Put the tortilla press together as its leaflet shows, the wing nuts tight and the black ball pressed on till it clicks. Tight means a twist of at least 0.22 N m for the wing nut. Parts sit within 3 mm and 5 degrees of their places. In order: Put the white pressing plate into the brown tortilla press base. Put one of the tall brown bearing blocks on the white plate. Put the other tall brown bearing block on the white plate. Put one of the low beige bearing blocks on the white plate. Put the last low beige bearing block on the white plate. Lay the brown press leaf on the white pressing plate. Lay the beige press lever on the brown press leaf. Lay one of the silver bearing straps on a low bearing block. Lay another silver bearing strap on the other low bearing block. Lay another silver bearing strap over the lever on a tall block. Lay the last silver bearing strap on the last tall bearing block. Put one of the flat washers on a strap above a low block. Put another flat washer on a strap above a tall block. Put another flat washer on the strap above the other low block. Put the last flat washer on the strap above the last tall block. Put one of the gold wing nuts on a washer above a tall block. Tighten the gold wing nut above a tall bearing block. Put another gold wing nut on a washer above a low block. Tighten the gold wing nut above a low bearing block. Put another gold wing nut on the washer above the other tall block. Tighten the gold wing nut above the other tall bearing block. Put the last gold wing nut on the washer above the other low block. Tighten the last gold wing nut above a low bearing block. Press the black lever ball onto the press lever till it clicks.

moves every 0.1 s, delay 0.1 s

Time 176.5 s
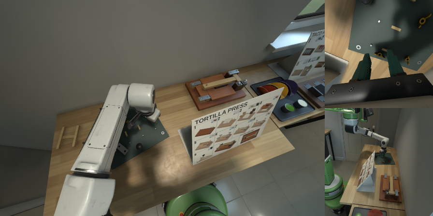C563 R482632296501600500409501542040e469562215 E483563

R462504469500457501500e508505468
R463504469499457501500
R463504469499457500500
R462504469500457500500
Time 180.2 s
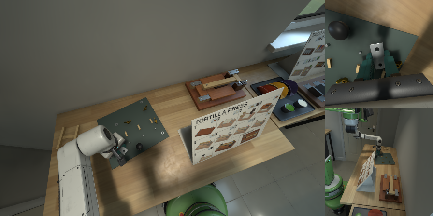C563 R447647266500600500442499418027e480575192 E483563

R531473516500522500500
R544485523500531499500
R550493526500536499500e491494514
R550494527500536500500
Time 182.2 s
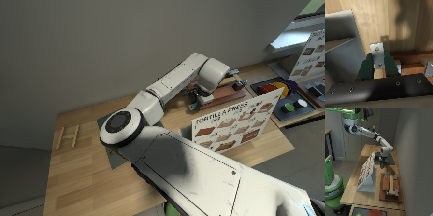C563 R546628319500600499466500594027e480563265 E483563

R550494526501504500500
R550495526e538498541
R550495526e540496539
R550494527e542496536
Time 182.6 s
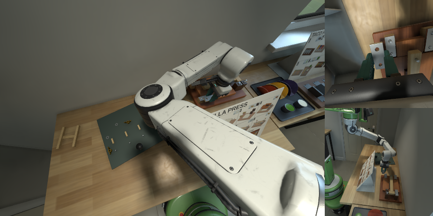C563 R567626330499600500471500596027e496563283 E483563

R550494527e545497533
R550494527e546495530
R550494527e548493527
R550494527e550492524
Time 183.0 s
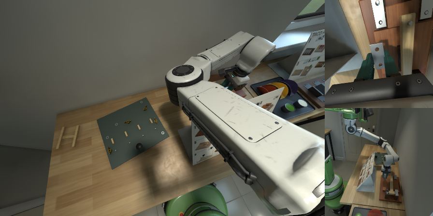C563 R588624341499600500471500596027e515561298 E483563

R550494527e551490521
R549495526e553489518
R548494526e554488514
R545494525e554488510
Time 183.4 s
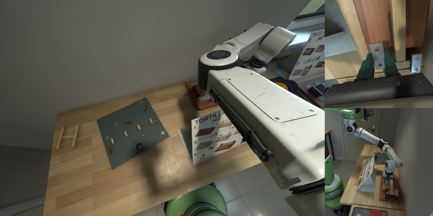C563 R609622352499600499471500596027e537557307 E483563

R538497521e548490506
R529500517
R516505510
R506509505
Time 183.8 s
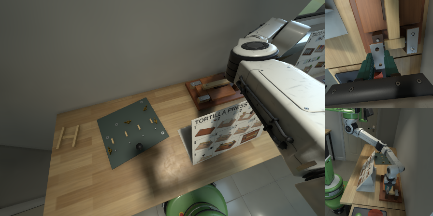C563 R624621360500600500471500596027e558553310 E483563

R500508501
hold
hold
hold
R495502499
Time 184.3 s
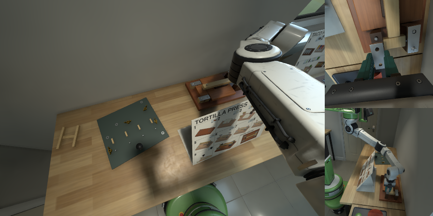C563 R625624361500600500471500596027e561554310 E483563

R491503497500499500500
R490504497
R493503498
hold
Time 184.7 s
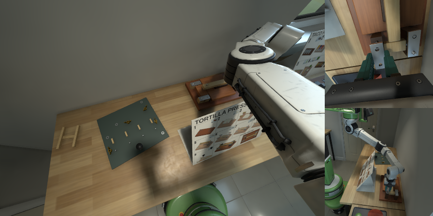C563 R622625360500600500470500595027e557556310 E483563

hold
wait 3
R499501500
R499502499
R500503499
